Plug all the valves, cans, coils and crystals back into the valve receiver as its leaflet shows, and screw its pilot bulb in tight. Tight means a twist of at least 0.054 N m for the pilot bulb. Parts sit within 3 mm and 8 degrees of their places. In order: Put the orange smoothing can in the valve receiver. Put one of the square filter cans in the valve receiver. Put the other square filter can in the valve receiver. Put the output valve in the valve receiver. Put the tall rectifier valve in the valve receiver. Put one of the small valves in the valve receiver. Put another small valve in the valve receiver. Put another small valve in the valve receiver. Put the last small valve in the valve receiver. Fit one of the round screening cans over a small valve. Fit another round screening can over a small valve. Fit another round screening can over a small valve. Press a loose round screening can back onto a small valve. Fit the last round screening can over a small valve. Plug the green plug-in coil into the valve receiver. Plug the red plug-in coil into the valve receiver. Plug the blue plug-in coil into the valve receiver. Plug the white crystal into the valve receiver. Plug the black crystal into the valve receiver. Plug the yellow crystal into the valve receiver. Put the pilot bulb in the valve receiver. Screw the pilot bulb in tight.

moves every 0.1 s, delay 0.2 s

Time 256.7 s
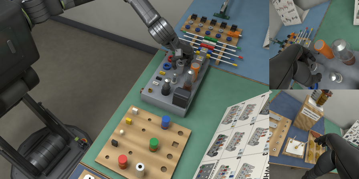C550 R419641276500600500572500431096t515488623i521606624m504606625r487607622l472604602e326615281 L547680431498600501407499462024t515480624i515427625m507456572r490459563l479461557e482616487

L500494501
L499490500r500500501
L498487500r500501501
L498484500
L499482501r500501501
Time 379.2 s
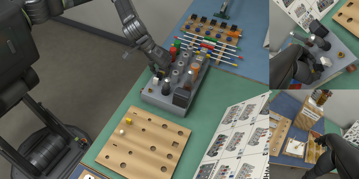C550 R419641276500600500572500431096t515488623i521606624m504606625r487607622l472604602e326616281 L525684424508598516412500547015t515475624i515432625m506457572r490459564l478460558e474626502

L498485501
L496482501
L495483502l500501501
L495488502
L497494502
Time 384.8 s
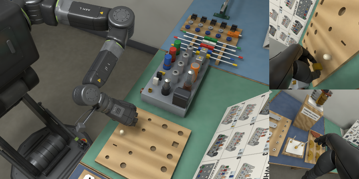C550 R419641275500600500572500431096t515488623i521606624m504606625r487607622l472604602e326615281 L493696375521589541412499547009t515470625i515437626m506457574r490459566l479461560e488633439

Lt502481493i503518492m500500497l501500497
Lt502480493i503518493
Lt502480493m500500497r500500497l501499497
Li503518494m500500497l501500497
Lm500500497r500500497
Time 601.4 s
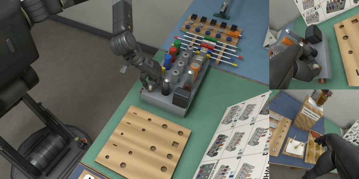C550 R419641276500600500572500431096t515488623i521606624m504606625r487607622l472604602e326615281 L515685408499600500401499513002t517465624i516441625m506455562r490457556l478458551e482613486

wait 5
Lt499481493
hold
hold
hold
hold
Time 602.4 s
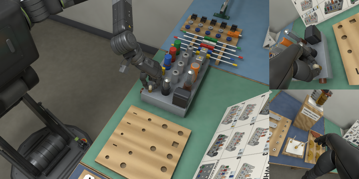C550 R419641276500600500572500431096t515488623i521606624m504606625r487607622l472604602e326615281 L515685408499600500401499515002t517465624i516441625m506455562r490457556l478458551e482613487

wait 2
L500499501500502500500
L500499501500503500500
L500499502500504500500
L500499502500503500500
L500499502500502500500
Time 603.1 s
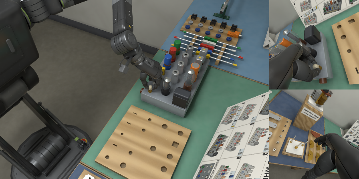C550 R419641276500600500572500431096t515488623i521606624m504606625r487607622l472604602e326615281 L515685408499600500402499518002t517465624i516441625m506455562r490457556l478458551e482614488

hold
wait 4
Lt498481493i503517493
hold
hold
hold
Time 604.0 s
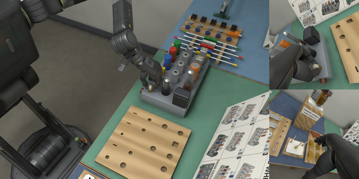C550 R419641276500600500572500431096t515488623i521606624m504606625r487607622l472604602e326615281 L515685408499600500402499520002t516465624i516441625m506455562r490457556l478458551e481614488

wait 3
Lt499484494i503515494
Lt499493498i501506498
Lt500501500i500499500
Lt500501500
Lt500502500i500499500
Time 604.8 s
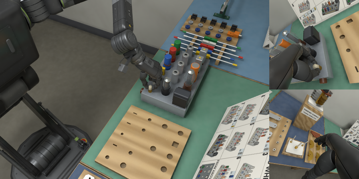C550 R419641276500600500572500431096t515488623i521606624m504606625r487607622l472604602e326615281 L515685408499600500402499520004t516466624i516440625m506455562r490457556l478458551e481614488

Lt499502500i499498500
Lt499503500i499497500
hold
Lt500503500i500498500m500500502r500502503l500500502
Lt500502500m500501507r500502506l501502505
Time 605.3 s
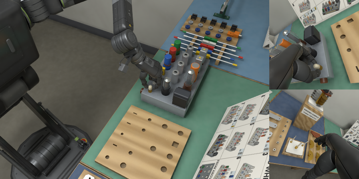C550 R419641276500600500572500431096t515488623i521606624m504606625r487607622l472604602e326615281 L515685408499600500402499520009t516470624i515437625m506455562r490457556l478458551e481614488

Li500499500m500501505r500501505l501503505
Lm500501508r500500503l501502505
Lr500500502l500500503
Lt499500500m500500505r500500502l500500502
Lr500500502l500500502
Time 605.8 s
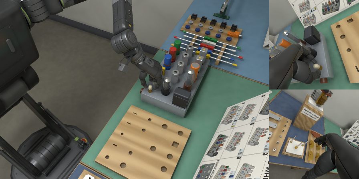C550 R419641276500600500572500431096t515488623i521606624m504606625r487607622l472604602e326615281 L515685408499600500402499520011t516472624i515435625m506457571r490459562l479460557e481614488

Lm500500502r500500502
L499499500500498499500r500500502
L499499500500494499500r500500502e502496495
L499499500500489500500e504496490
L500499500500485500500e505496488
L500499500500483500500e506498485
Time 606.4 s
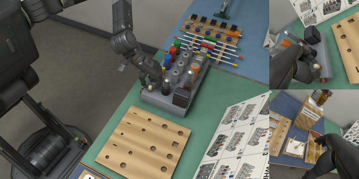C550 R419641276500600500572500431096t515488623i521606624m504606625r487607622l472604602e326615281 L515685408500600500401500515011t515472624i515435625m506457574r490459565l479460559e482613486

L500500500500483500500e506498484
L499499500500483500500
L499500500500483500500
L499499500500483499500
L499499500500484499500
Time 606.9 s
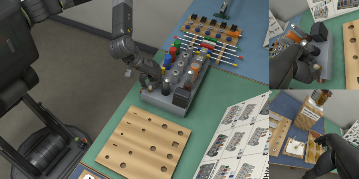C550 R419641276500600500572500431096t515488623i521606624m504606625r487607622l472604602e326615281 L515686408499600500401499487011t515472624i515435625m506457574r490459566l479460559e485612479

L499499500500484500500r500501500
L500499500500483500500
L500499500500483500500
L500499500500484500500e503498484
L499499500500484500500
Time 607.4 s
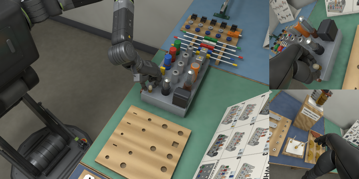C550 R419641276500600500572500431096t515488623i521606624m504606625r487607622l472604602e326615281 L515685407500600499409500459011t515472624i515435625m506457574r490460566l479460559e487613472

L499499500500486500500
L499499500500488500500
hold
hold
hold
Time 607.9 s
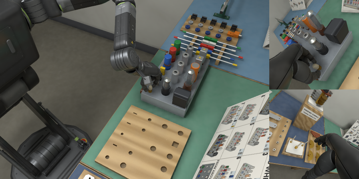C550 R419641276500600500572500431096t515488623i521606624m504606625r487607622l472604602e326615281 L515685406500600499421500439011t515472624i515435625m506457574r490460566l479460559e488613466

L500499502500502500500
L501499502500503500500
L501499502500503500500
L500500502500503500500
L500500502
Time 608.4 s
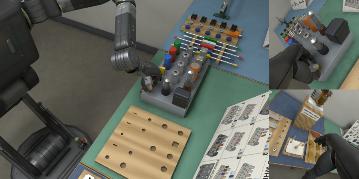C550 R419641276500600500572500431096t515488623i521606624m504606625r487607622l472604602e326615281 L515685407500600500419500441011t515472624i515435625m506457574r490460566l479460559e488613467

hold
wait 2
Lt500495500i500504500
hold
Lt500495500i500504500
Lt500496500i500505500
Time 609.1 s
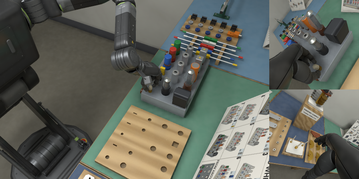C550 R419641276500600500572500431096t515488623i521606624m504606625r487607622l472604602e326615281 L515686407500600500418500442008t515470624i515437625m506457574r490460566l479460559e488613468

Lt500501500
Lt500501500
Lt501495498i501504498
Lt501490497i501508497m500500497r500499498l500500498
Lt501488496i502510496r500500497
Lt501489497m500500497l501500497
